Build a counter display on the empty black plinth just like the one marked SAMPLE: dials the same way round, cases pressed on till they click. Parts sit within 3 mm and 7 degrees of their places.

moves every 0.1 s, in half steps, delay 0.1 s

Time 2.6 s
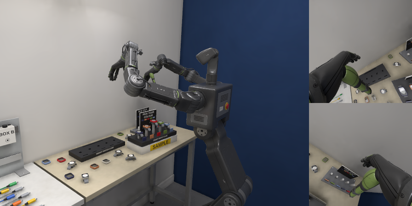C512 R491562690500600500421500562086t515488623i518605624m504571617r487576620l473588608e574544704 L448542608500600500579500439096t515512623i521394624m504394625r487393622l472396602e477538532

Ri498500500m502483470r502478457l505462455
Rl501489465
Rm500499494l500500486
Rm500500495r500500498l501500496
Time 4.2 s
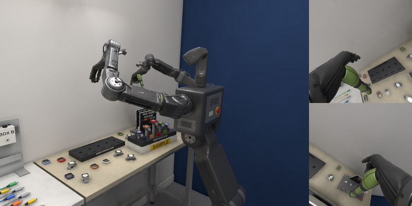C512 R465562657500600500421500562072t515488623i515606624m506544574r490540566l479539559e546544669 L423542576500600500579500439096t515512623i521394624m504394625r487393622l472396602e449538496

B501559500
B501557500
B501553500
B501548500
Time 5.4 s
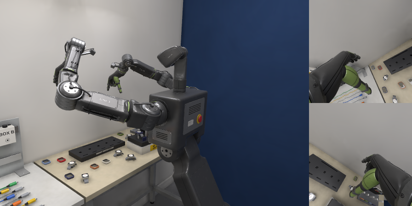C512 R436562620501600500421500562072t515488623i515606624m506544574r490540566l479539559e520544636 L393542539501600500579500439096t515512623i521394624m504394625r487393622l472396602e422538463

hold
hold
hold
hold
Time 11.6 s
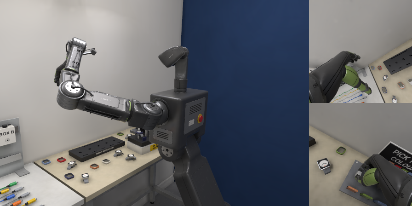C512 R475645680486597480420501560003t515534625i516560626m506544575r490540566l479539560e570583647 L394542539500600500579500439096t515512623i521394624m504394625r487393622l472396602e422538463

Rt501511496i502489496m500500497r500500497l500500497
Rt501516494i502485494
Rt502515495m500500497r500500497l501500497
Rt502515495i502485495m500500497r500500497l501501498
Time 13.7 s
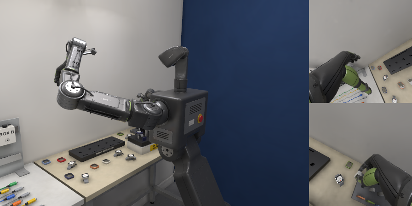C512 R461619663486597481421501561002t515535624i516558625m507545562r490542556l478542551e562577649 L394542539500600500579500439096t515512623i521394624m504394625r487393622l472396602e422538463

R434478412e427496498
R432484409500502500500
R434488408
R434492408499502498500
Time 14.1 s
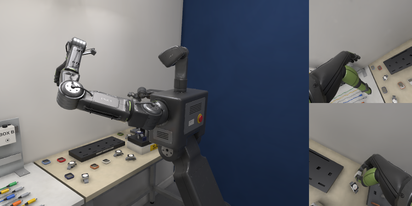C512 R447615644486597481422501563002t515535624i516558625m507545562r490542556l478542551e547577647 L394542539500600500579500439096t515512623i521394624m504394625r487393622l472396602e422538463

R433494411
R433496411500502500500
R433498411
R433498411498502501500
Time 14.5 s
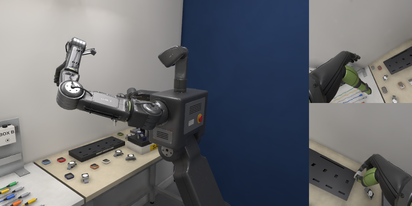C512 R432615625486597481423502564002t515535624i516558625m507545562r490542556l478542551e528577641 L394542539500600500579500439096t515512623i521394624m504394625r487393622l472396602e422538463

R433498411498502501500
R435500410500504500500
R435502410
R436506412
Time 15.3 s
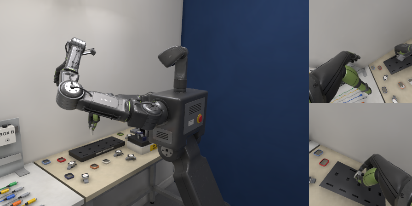C512 R402619587486597480425502566002t515535624i516558626m507545562r490542556l478542551e496577613 L393542539500600500579500439096t515512623i521394624m504394625r487393622l472396602e422538463

R459540443e457482430
R470542459501502502500
R481544472
R489542483
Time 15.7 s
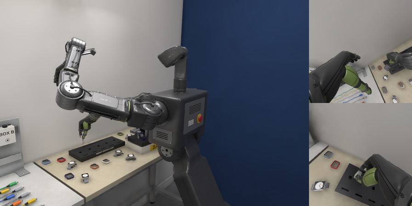C512 R393628575486597481425502567002t515535624i516558626m507545562r490542556l478542551e489576601 L393542539500600500579500439096t515512623i521394624m504394625r487393622l472396602e422538463

R496536493
R501528497t503515495r500501500
R504520498
R504512500
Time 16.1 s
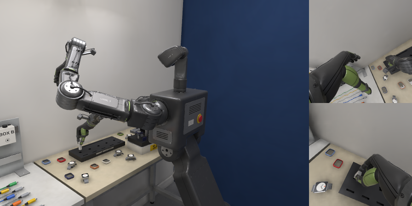C512 R392635574485597481425502567002t515535624i516558625m507545562r490543556l478542551e489580597 L394542539500600500579500439096t515512623i521394624m504394625r487393622l472396602e422538463

hold
hold
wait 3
R506498503
hold
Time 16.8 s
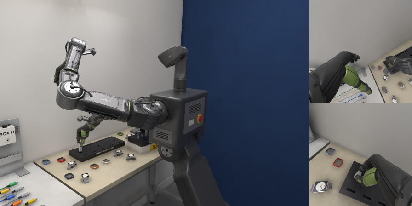C512 R392637574485597481426502567002t516535624i516558625m507545562r490543556l478542551e489580598 L394542539500600500579500439096t515512623i521394624m504394625r487393622l472396602e422538463

hold
hold
hold
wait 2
R503502501501502502500
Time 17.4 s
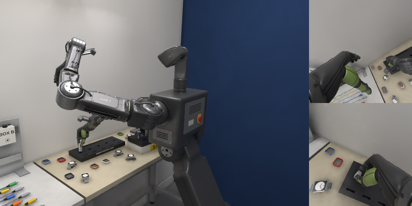C512 R392637574485597481426502567002t516535624i516558625m507545562r490543556l478542551e489580598 L394542539500600500579500439096t515512623i521394624m504394625r487393622l472396602e422538463

R501506502502502504500
R501506502
R502504504
R503504501
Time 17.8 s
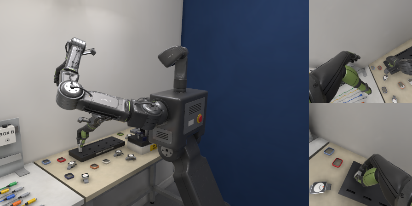C512 R392638574484597482426500567002t516535624i516558625m507545562r490543556l478542551e489581597 L394542539500600500579500439096t515512623i521394624m504394625r487393622l472396602e422538463

R504504500
R504504500
R504504500
R504504500
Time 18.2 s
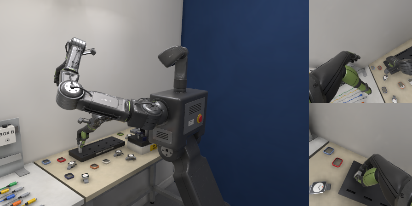C512 R392639574483597482426500567002t516535624i516558625m507545562r490543556l478542551e489581597 L394542539500600500579500439096t515512623i521394624m504394625r487393622l472396602e422538463

hold
R503504501
hold
hold
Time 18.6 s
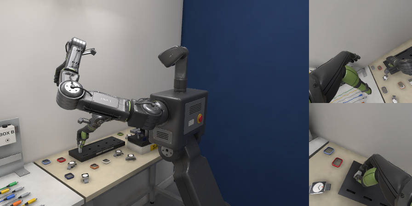C512 R392639574483597482426500567002t516535624i516558625m507545562r490543556l478542551e489581597 L394542539500600500579500439096t515512623i521394624m504394625r487393622l472396602e422538463

R504498500
R504494500
R503490501
R503488501
R504490500
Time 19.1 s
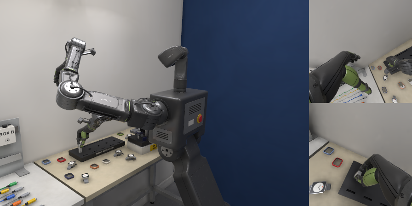C512 R392638574484597482426500567002t516535624i516558626m507545562r490543556l478542551e489581597 L393542539501600500579500439096t515512623i521394624m504394625r487393622l472396602e422538463

hold
hold
hold
hold
hold
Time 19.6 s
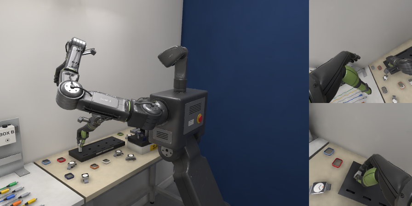C512 R392638574484597482426500567002t516535624i516558626m507545562r490543556l478542551e489581597 L394542539500600500579500439096t515512623i521394624m504394625r487393622l472396602e422538463

hold
R504500500503498501500
R504502500505496502500
R504504500
R504506500
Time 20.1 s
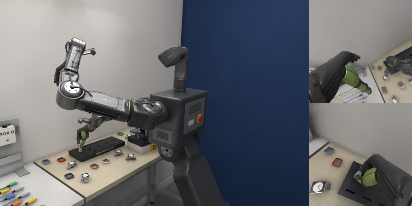C512 R392639574483597484425498566002t516535624i516558626m507545562r490543556l478542551e489581597 L394542539500600500579500439096t515512623i521394624m504394625r487393622l472396602e422538463

R503506501
R503504501
hold
R504498500
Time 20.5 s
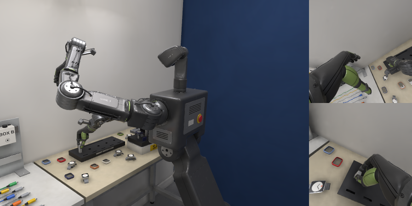C512 R392640574483597484425498566002t516535624i516559626m507545562r490543556l478542551e489582597 L394542539500600500579500439096t515512623i521394624m504394625r487393622l472396602e422538463

R504498500
R504498500502500499500t501514495i503484494
hold
R503496501500500500500
R503498501
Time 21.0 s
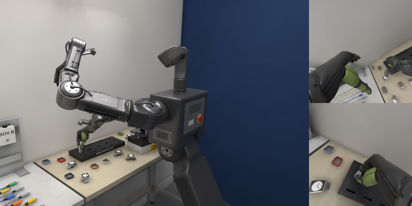C512 R392640574484597484425498566002t516535624i516558626m507545562r490543556l478542551e489582597 L394542539500600500579500439096t515512623i521394624m504394625r487393622l472396602e422538463

R503504501
R504512500
R504514500
R503510501
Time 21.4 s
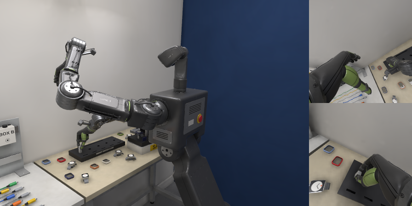C512 R392642574484597484425499566002t516535624i516558626m507545562r490543556l478542551e489583596 L394542539500600500579500439096t515512623i521394624m504394625r487393622l472396602e422538463

hold
hold
R504498500
hold
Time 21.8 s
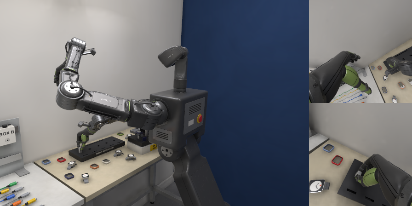C512 R392643575484597484425498566002t516535624i516558626m507545562r490543556l478542551e489583596 L394542539500600500579500439096t515512623i521394624m504394625r487393622l472396602e422538463

Rt501511497i501488496
Rt500504499i500496499
Rt500499500i500501500
Rt500497500i500503500
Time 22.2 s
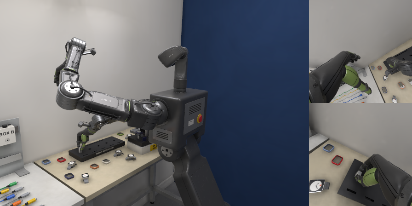C512 R392643575484597484425498566004t515534624i516560626m507545562r490543556l478542551e489583596 L394542539500600500579500439096t515512623i521394624m504394625r487393622l472396602e422538463

Rt500495500i500505500
Rt500493500i500507500m500499505r500499502l500498504
Rt500495500m500499504r500498506l500499503
Ri499503500m500499508r500499504l501498506
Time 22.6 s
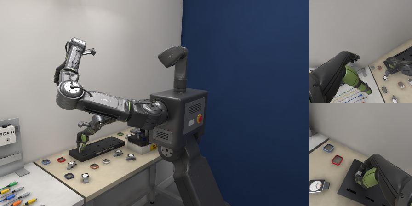C512 R392644575484597484425498566012t515528624i516566626m507544565r490542558l478540553e489583596 L394542539500600500579500439096t515512623i521394624m504394625r487393622l472396602e422538463

Rm500500505l501500503
Rr500500502l500500503
Rm499500502l500500502
Rm499500502r500500502
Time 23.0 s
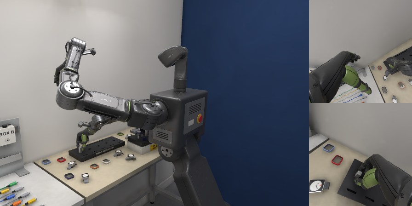C512 R392644575484597484425498566014t515527624i515567626m506544571r490541563l478540558e489583596 L394542539500600500579500439096t515512623i521394624m504394625r487393622l472396602e422538463

Rm500500502r500500502l501500501
R504494500m500500502r500500502l501500501
R504486500m500500502r500500502
R504478500
R503472501r500499501
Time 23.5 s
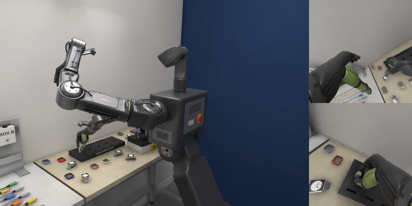C512 R392642574484597484425498566014t515527624i515567626m506543574r490541565l479540559e489582596 L394542539500600500579500439096t515512623i521394624m504394625r487393622l472396602e422538463

R503472501r500499501
R504480500
hold
hold
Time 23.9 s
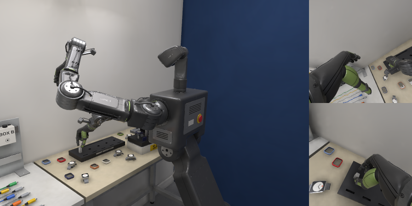C512 R392638574484597484425498566014t515527624i515567626m506543574r490540566l479540559e489580597 L394542539500600500579500439096t515512623i521394624m504394625r487393622l472396602e422538463

hold
Rt500499500i500501500m500500501
Rt499491502i500511502m499501512
Rt499477502i503524502m498513534
Rt500468500i506531499m498544547
Rt501471497i506525496m499557536
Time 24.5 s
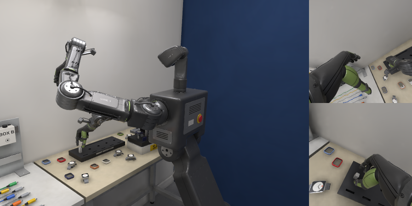C512 R392638574484597484425498566041t514511627i517586628m505549600r490540566l479540559e489580597 L394542539500600500579500439096t515512623i521394624m504394625r487393622l472396602e422538463

Ri506514496m502542516
Rm502525501
hold
hold
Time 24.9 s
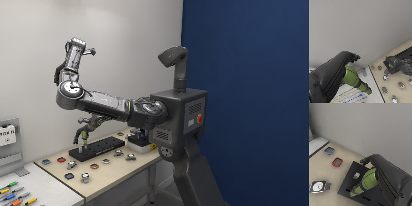C512 R392638574484597484425498566096t515488623i523601626m506603626r490540566l479540559e489580597 L394542539500600500579500439096t515512623i521394624m504394625r487393622l472396602e422538463

R516496514t500511501i500491500m501488500
R529496530499500498500m500487500
R546496550t500514501i500492499m500488500
R560496563500498496500t500512500i501493499m500488500
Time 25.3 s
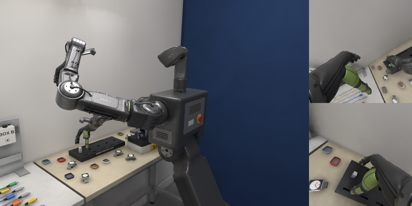C512 R396638578485597484425499566080t515498624i523592626m506594625r490540566l479540559e493580606 L393542539500600500579500439096t515512623i521394624m504394625r487393622l472396602e422538463

R572496573501498493500t500512500i500490500m500488500
R576494578500498491500t500512500i500488500m500488500e557500579
R577496579500498491500t500511500i500489500m500488500
R576498580500498491500t500510500i500489500m500488500
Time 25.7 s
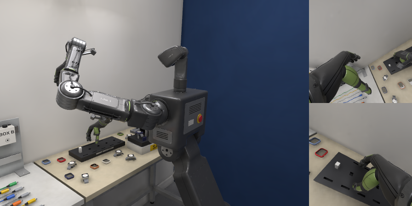C512 R411637594489598484424502565052t515513625i523580626m506580625r490540566l479540559e505579624 L394542539500600500579500439096t515512623i521394624m504394625r487393622l472396602e422538463

R576496580500498491500t500509500i500488500m500488500
R576496580499498489500t500509500i500487500m500488500
R577496579499496489500t500510500i500494500m500495500
R576496580499496489500t500503500i500497500m500498500
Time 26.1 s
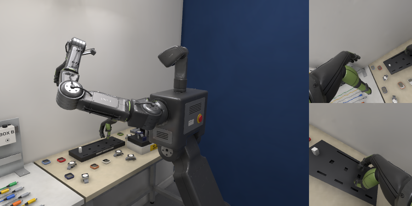C512 R427637611496599484424508564026t515524625i524565626m506565625r490540566l479540559e520577637 L394542539500600500579500439096t515512623i521394624m504394625r487393622l472396602e422538463

R576496580499498489500t500504499i500496499m500497499
R576496580499498489500t500504500i500497500m500498500
R576496580502498490500t500505499i500497499m500498499
R576496580502498490500t500502500i500500501m500500501
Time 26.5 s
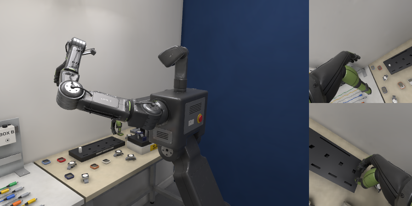C512 R443637629504599483423514563017t515530624i524562625m506562625r490540566l479540559e535574645 L394542539500600500579500439096t515512623i521394624m504394625r487393622l472396602e422538463

R576496580500496491500i500501500
R576496580499496489500i500501500
R575496578500498491500
R576496580500498491500m500500499 L502498499
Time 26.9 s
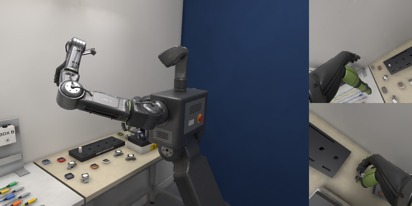C512 R459636646511598484423519561016t515532624i524562625m506562626r490540566l479540559e550571649 L394542539500600500579500439096t515512623i521394624m504394625r487393622l472396602e422538463

R575496578500498491500
R575496578501498493500
R569498572501498493500
R563500564501500493500
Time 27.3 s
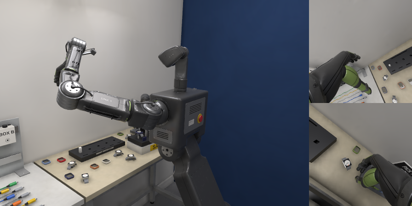C512 R475636663517597484423523560016t515532624i524562625m506562625r490540566l479540559e562570650 L394542539500600500579500439096t515512623i521394624m504394625r487393622l472396602e422538463

R547504548
R533506533501500497500
R518506518
R507506505
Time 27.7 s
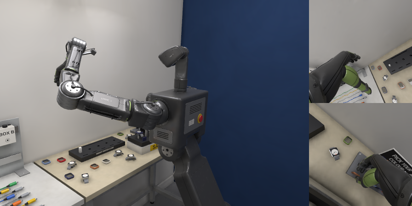C512 R484637673520597484424526560016t515532624i524562625m506562625r490540566l479540559e567570649 L394542539500600500579500439096t515512623i521394624m504394625r487393622l472396602e422538463

R502510499
R501512497
hold
hold
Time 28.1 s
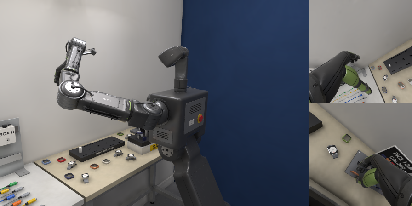C512 R485640673520597484424526560016t515532624i524562625m506562625r490540566l479540559e567571649 L394542539500600500579500439096t515512623i521394624m504394625r487393622l472396602e422538463

hold
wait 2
R498498496
hold
hold
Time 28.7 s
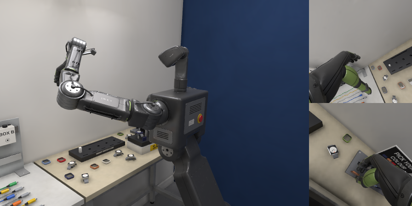C512 R484640673520597484424526560016t515532624i524562625m506562625r490540566l479540559e566571649 L394542539500600500579500439096t515512623i521394624m504394625r487393622l472396602e422538463

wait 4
R502506499501500497500
R502516499
R502522499
R502522499
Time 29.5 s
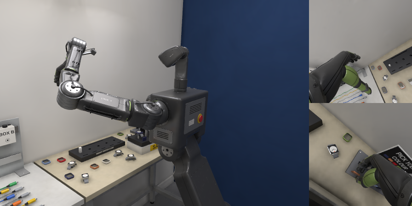C512 R484642673522596484425527560016t515532624i524562625m506562625r490540566l479540559e565572649 L394542539500600500579500439096t515512623i521394624m504394625r487393622l472396602e422538463

R502518499
R501514497
R501510497
R502508499
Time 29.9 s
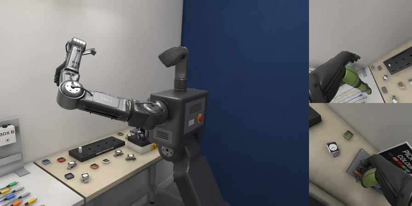C512 R484646673522596484425527560016t515532624i524562625m506562625r490540566l479540559e565573649 L394542539500600500579500439096t515512623i521394624m504394625r487393622l472396602e422538463

R502504499
hold
hold
Rt500504500i500495500m500496500
hold
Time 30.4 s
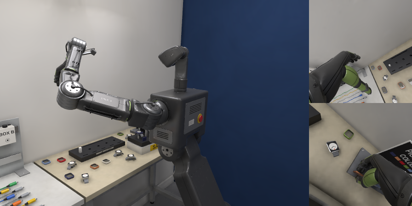C512 R484648673521596484425527560016t515532624i524562625m506562625r490540566l479540559e565573649 L394542539500600500579500439096t515512623i521394624m504394625r487393622l472396602e422538463

Rt500504500i500495500m500496500
Rt500504500i500495500m500496500
Rt499504500i500495500m500496500
Rt499504500i500494500m500496500
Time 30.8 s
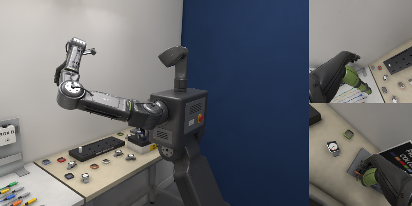C512 R484647673521596484425527560005t515536624i524556626m506557625r490540566l479540559e565573649 L394542539500600500579500439096t515512623i521394624m504394625r487393622l472396602e422538463

Rt500499500i500500499
Rt500505498i499497498m500499499
Rt501510497i498495498m500498498r500500497l500500498
Rt501512496m500497498
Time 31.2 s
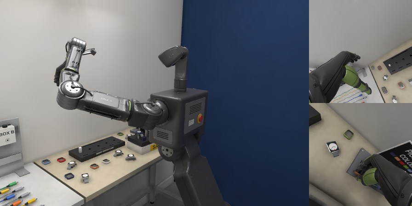C512 R484647673521596484425527560003t515537624i524555625m506555625r490540566l479540559e565573649 L394542539500600500579500439096t515512623i521394624m504394625r487393622l472396602e422538463

Rt501510497i499494498r500500497l501500497
Ri499493497m500496498r500500497
Rl501501498
Rr500500497l500500498
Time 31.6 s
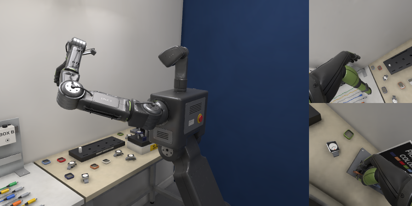C512 R484647673521596484425526560002t515538624i524555625m507555625r490540561l479540555e565573649 L394542539500600500579500439096t515512623i521394624m504394625r487393622l472396602e422538463

hold
Rr500501497l500500498
R503488496
R503474496
R501458497r500501498l500501498
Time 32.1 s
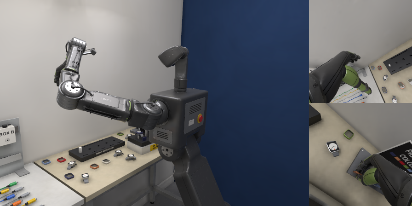C512 R484646673521596484425526560002t515538624i524555626m507555625r490541558l479540553e565573649 L394542539500600500579500439096t515512623i521394624m504394625r487393622l472396602e422538463

R499448494
R493444486501500502500
R484446479i498495498r499501499l500501499
R475450466501500502500
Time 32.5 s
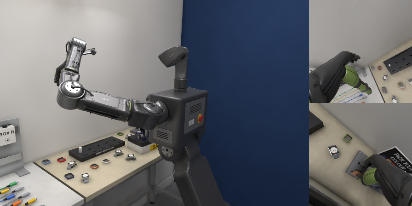C512 R483636671521597485424526560001t515539624i524554625m507555625r490542556l478541551e566569650 L394542539500600500579500439096t515512623i521394624m504394625r487393622l472396602e422538463

R465454450502500504500e477478503
R454460434503502505500e465480502
R445466420503502505500e455490501
R437472413503500505500
